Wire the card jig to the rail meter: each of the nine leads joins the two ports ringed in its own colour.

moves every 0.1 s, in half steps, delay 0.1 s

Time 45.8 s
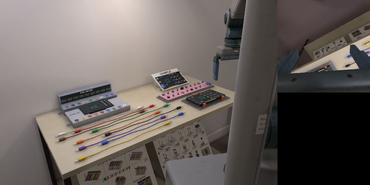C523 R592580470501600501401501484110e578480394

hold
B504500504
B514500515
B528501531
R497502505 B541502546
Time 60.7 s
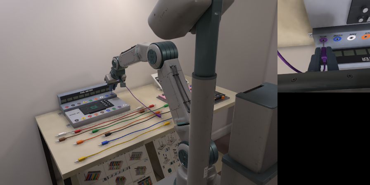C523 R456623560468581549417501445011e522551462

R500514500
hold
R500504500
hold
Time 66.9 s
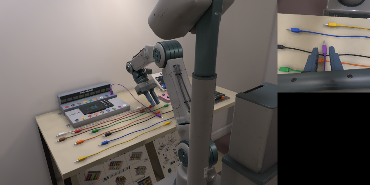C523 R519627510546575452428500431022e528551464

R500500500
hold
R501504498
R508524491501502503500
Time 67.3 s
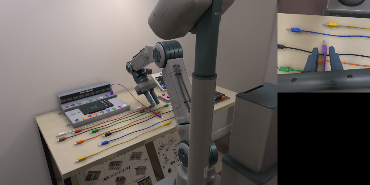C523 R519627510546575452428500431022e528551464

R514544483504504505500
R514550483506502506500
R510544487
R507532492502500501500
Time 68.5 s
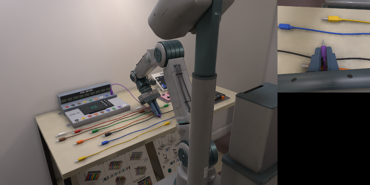C523 R522640506543578454427500432011e529551464

hold
R499496502502502501500
R496478502509502508500
R490462506518502517500
R474460508526504524500
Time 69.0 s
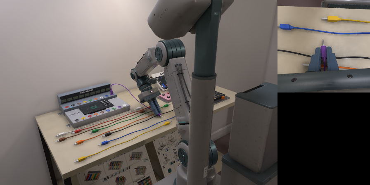C523 R521637507539581457426500433011e530549462

R460468514529504526500
R450476515530504524500
R446480518530504524500
R443484518530504524500
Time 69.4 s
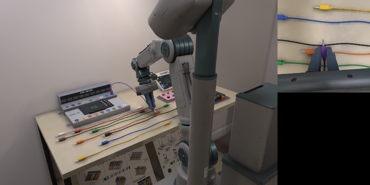C523 R513630509522594475424500435011e534543452

R444484517529504526500
R444482517530504524500
R445480519530504524500
R443480518530504524500
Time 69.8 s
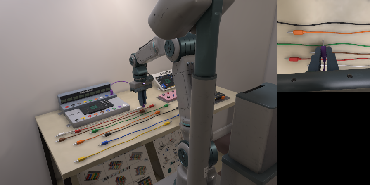C523 R500626513504600496422500437011e537540443

R445480519532504525500
R445480519532506525500
R445478519533504523500
R446478518531504522500
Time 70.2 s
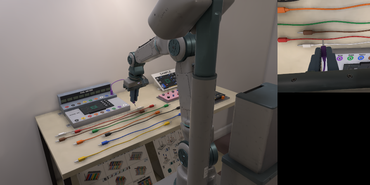C523 R489622517486597519420500440011e539538436

R446478518531504522500
R445478519531504522500
R448482519533504523500
R456500516534504522500
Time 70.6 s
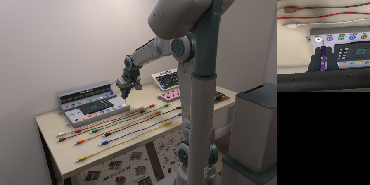C523 R477617521471587541419500442011e541537430

R466518515532506521500
R481530512527504518500
R493532505520502514500
R498520499
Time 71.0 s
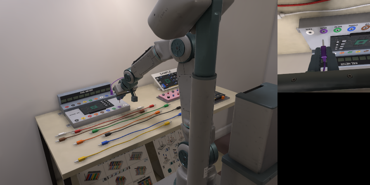C523 R471622524461571558417500444011e540536429

R498506499503500502500
R502500501
hold
hold
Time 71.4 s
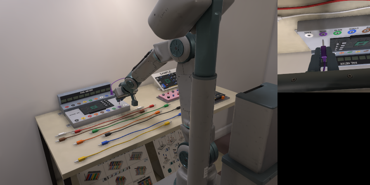C523 R470623523460569561417500445011e539537429

hold
R497508501
R496516500
R497520498
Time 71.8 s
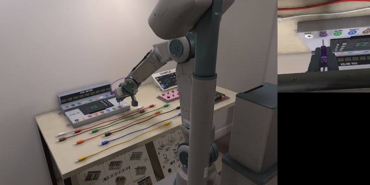C523 R470624523460569560417500444011e539537429

R501516498e496506502
R502512501
R500510500
R500506500
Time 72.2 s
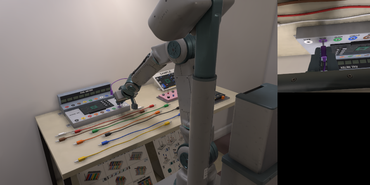C523 R470628523460569560417500445011e537538430

hold
R500504500
hold
hold
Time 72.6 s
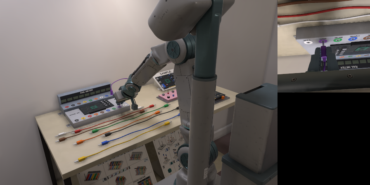C523 R470628523460569561417500444011e537538430

R500516500
R499530502
R497536505
R496534507
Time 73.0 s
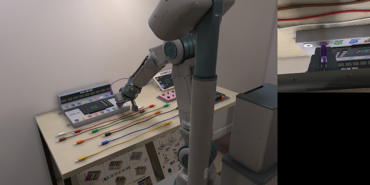C523 R470630523459568561417500444011e535538430

R497536505
R499526502
R499520502
R500510500
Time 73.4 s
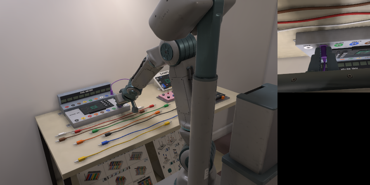C523 R470631523459567561417500444011e532538429

R500504500
R500500500
R500498500
hold
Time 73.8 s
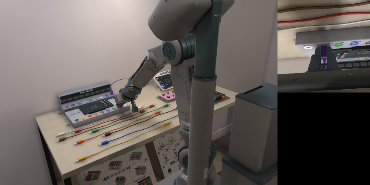C523 R470631523460569560417500444011e534538430

hold
R501498498500500500511
hold
hold
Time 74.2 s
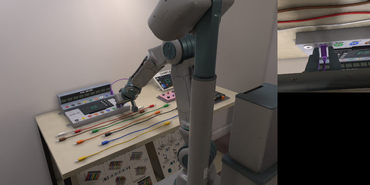C523 R470631523460569560417500444022e534538430

hold
hold
R505492496497502501500
R509482489496504500500
R511476485493506500500
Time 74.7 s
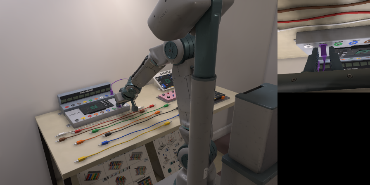C523 R470630523460569560416499445022e535538430

R509478480486510501500
R510480471476516502500
R506484462468518503500
R502492457466520503500
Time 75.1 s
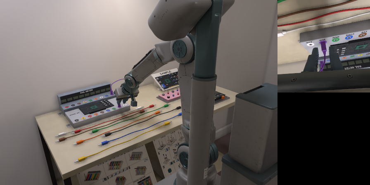C523 R473625517465576554412492454022e541537427

R497498457467520504500
R495502456467522504500
R495502456467522504500
R496504454467520504500
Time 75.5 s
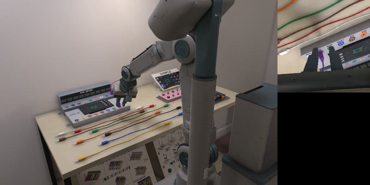C523 R472624508470587539406480472022e542537425

R496502454467520504500
R495502456467520504500
R494502455467522504500
R494500455467522506500
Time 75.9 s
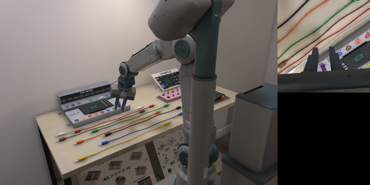C523 R472625498472593522404473492022e542536425

R494500455467520506500
R495500456468520507500
R494500455468520507500
R494500455468520507500
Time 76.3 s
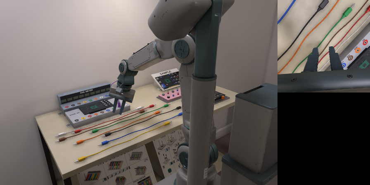C523 R470625489469595504406469514022e542537425

R494500455467520506500
R494498455468522507500
R493498457468522507500
R493498457467520509500
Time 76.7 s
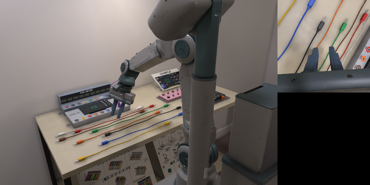C523 R469625479464592487412470536022e542536425

R492498458467520509500
R493498457469520510500
R493496457469522510500
R493496457469522510500
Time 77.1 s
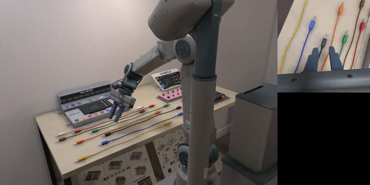C523 R467625469454584472421476556022e543536424

R492498458469520510500
R492498458469520510500
R491500460469522510500
R492504461469522510500
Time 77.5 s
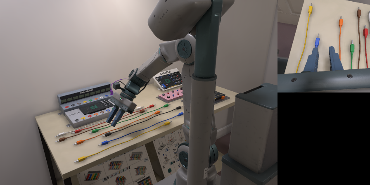C523 R466624460443573462432485572022e544536423

R493514468469520510500
R493524480470520513500
R496522491478516510500
R499512497491508504500
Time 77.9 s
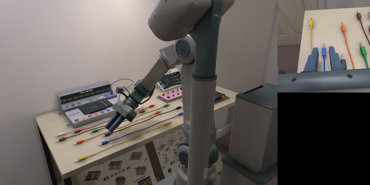C523 R464628454432559456445498583022e543536425

hold
hold
R498502499
R488520493
R479538488497500501500
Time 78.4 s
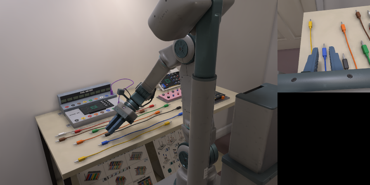C523 R464629454431558457446499584022e542537426

R479544488
R485540489500500500500e482506531
R491528492
R497518498
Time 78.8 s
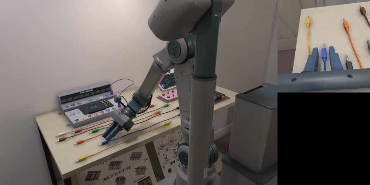C523 R460637452431557456446500584022e538538432

R498510499
hold
hold
hold
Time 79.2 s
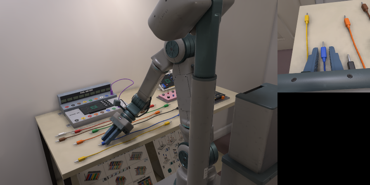C523 R459640451431557456446500584022e536538434

R500500500500500500478
hold
hold
hold
R502486501503498499500
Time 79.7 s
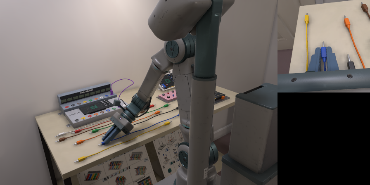C523 R459640451431557456446499584011e536538434

R502464504509492496500
R502446517517484494500
R498438536524480491500
R496440551527478490500
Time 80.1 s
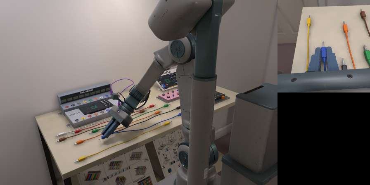C523 R459631454436563456440494580011e539537429

R497442558528476491500
R496446563528476491500
R495446564530476492500
R495446564530476492500
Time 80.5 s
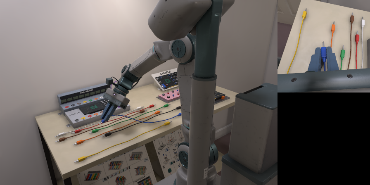C523 R459619467448576461426483566011e540537428

R495446564528476491500
R494450566528478491500
R494454570530478492500
R495458573529476494500
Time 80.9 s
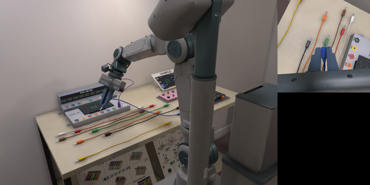C523 R457608481459587471415476547011e537538432

R493462577529476494500
R493470581529476494500
R492474583532478493500
R491482587531478495500
